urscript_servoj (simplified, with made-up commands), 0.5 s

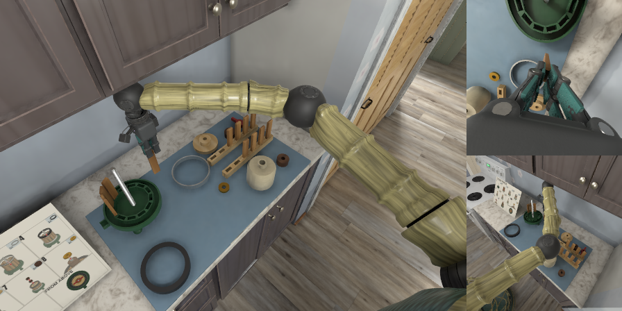R joints 93 19 89 63 92 92 -43, 943 -58 220, -1 -1 -100, 100 -7 -1, 9. Torso joints 757. Base. Camera 336 187 923, 42 -46 -78, -74 -68 0
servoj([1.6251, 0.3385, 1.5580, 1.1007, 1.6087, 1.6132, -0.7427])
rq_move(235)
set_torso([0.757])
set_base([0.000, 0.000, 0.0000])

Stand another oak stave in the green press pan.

servoj([1.6293, 0.1074, 1.5447, 0.8366, 1.6149, 1.6043, -0.7675])
rq_move(255)
set_base([0.000, 0.000, 0.0004])
